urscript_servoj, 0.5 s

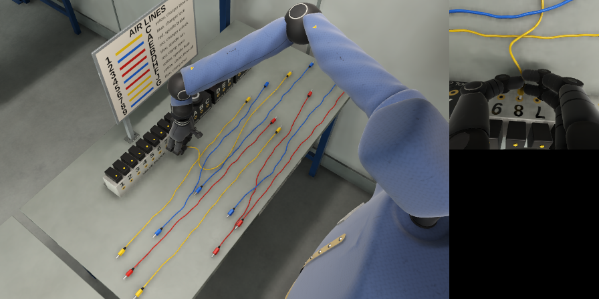R joints 86 30 -114 86 -60 -6 49, 843 -176 890, 10 2 -100, -12 99 1, 0, tips 0 -12 158, 15 5 159, -15 10 161. Torso joints 886. Base. Camera 125 410 2230, 36 -42 -83, -76 -65 0
servoj([1.4994, 0.5207, -1.9881, 1.4954, -1.0465, -0.1047, 0.8579])
rq_move(255)
set_thumb([0.000, -0.012, 0.158])
set_index([0.015, 0.005, 0.159])
set_middle([-0.015, 0.010, 0.161])
set_torso([0.886])
set_base([0.000, 0.000, 0.0000])

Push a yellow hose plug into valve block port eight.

servoj([1.4943, 0.5060, -1.9882, 1.4639, -1.0444, -0.1017, 0.8443])
set_thumb([0.000, -0.008, 0.156])
set_index([0.015, 0.003, 0.158])
set_middle([-0.015, 0.005, 0.158])
